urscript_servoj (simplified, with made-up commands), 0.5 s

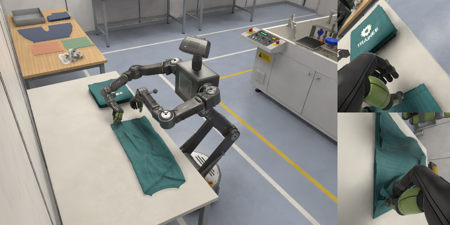R joints 70 41 -76 69 -59 74 53, 538 -164 32, 36 35 -86, -70 71 -1, 0, tips 15 37 125, 20 51 126, 5 49 126, -13 47 122, -28 49 109. L joints 77 5 -84 96 78 -59 -1, 364 -168 88, 0 0 -100, -1 100 0, 28, tips 15 -25 124, 21 -68 125, 4 -69 125, -13 -69 122, -27 -70 109. Torso joints 369. Base. Camera 988 1420 1274, -39 -72 -58, -89 46 2
right: servoj([1.2180, 0.7088, -1.3348, 1.2009, -1.0236, 1.2999, 0.9277])
right: rq_move(255)
right: set_thumb([0.015, 0.037, 0.125])
right: set_index([0.020, 0.051, 0.126])
right: set_middle([0.005, 0.049, 0.126])
right: set_ring([-0.013, 0.047, 0.122])
right: set_little([-0.028, 0.049, 0.109])
left: servoj([1.3471, 0.0929, -1.4668, 1.6678, 1.3570, -1.0285, -0.0091])
left: rq_move(180)
left: set_thumb([0.015, -0.025, 0.124])
left: set_index([0.021, -0.068, 0.125])
left: set_middle([0.004, -0.069, 0.125])
left: set_ring([-0.013, -0.069, 0.122])
left: set_little([-0.027, -0.070, 0.109])
set_torso([0.369])
set_base([0.000, 0.000, 0.0000])

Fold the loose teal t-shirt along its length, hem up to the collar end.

right: rq_move(203)
right: set_thumb([0.015, 0.030, 0.124])
right: set_index([0.022, 0.064, 0.125])
right: set_middle([0.005, 0.064, 0.125])
right: set_ring([-0.013, 0.064, 0.122])
right: set_little([-0.028, 0.063, 0.109])
left: set_thumb([0.015, -0.026, 0.124])
left: set_index([0.021, -0.069, 0.125])
set_base([0.000, 0.000, -0.0002])
